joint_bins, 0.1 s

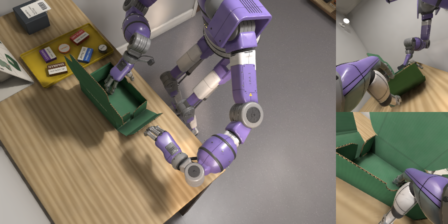R joints 63 17 -63 111 11 -89 55, 450 38 18, -2 0 -100, 97 22 -2, 96, tips 16 -12 123, 21 104 125, 4 106 125, -12 107 122. L joints 43 58 -12 63 140 -90 -98, 446 353 102, 18 -66 -73, -20 70 -69, 47, tips 15 -15 124, 20 -77 125, 4 -77 125, -13 -78 122. Torso joints 406. Base. Camera 758 765 1201, -32 -39 -87, -88 45 13

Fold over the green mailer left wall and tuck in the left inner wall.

128 128 128 128 128 128 128 255 128 128 128 128 128 128 128 128 128 128 128 128 129 126 127 124 126 127 125 117 128 131 128 129 125 128 128 127 129 128 128 128 128 128 128 128
